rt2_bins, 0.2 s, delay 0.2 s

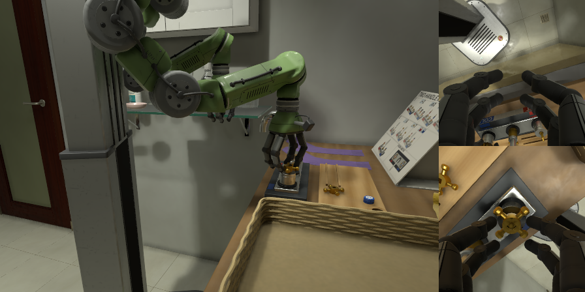R 395 -88 97, -1 0 -100, -91 -41 1, 37, tips 19 -27 146, 18 27 146, -18 25 146, -18 -25 146. L 243 170 191, 0 0 -100, 70 71 0, 24, tips 18 20 147, 18 -20 147, -18 -20 147, -18 20 147. Base. Camera 155 -793 345, 8 96 -26, 100 -9 -1

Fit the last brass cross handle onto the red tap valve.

0 134 128 143 128 127 131 179 128 128 128 128 128 128 128 128 128 128 128 128 128 128 128 128 128 128 206 128 128 128 128 128 128 128 128 128 128 128 128 128 128 128
